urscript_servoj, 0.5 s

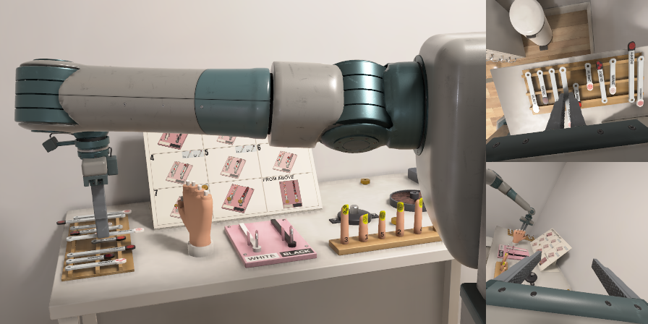R joints 36 25 -4 130 -94 70 -33, 546 -79 343, 35 94 -7, 87 -29 40, 128. L joints 55 99 -68 91 95 -77 -78, 372 743 52, 0 -1 -100, 95 33 -1, 11. Torso joints 623. Camera -738 311 498, 96 11 -26, 10 -99 -4
servoj([0.6364, 0.4446, -0.0686, 2.2658, -1.6416, 1.2255, -0.5774]) # right
rq_move(0) # right
servoj([0.9535, 1.7201, -1.1896, 1.5820, 1.6608, -1.3420, -1.3700]) # left
rq_move(233) # left
set_torso([0.623])

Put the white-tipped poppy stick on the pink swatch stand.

servoj([0.9604, 1.7238, -1.1689, 1.5829, 1.6628, -1.3723, -1.3706]) # left
rq_move(255) # left
